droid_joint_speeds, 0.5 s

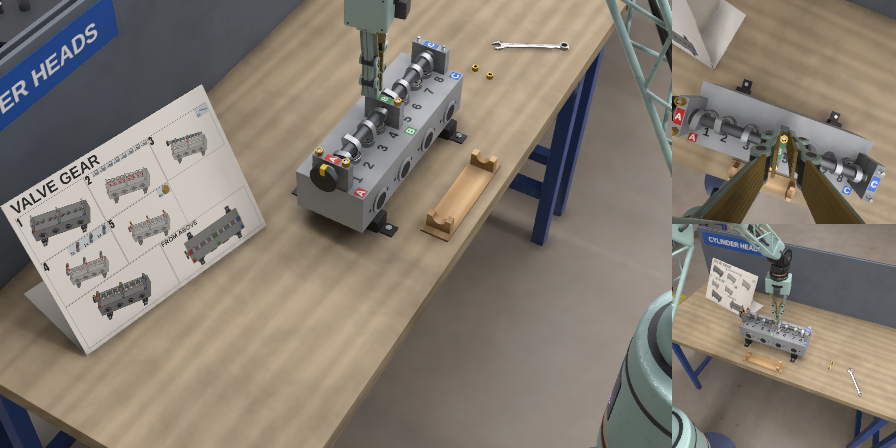R joints 15 32 101 0 47 -27, 763 -198 203, 0 0 -100, 21 -98 0, 11. Torso joints 120. Camera 59 1106 1438, 35 -58 -74, -86 -51 0

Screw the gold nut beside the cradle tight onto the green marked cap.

[0.00, 0.00, 0.00, -0.01, 0.00, 1.56, 1.00, 0.000]
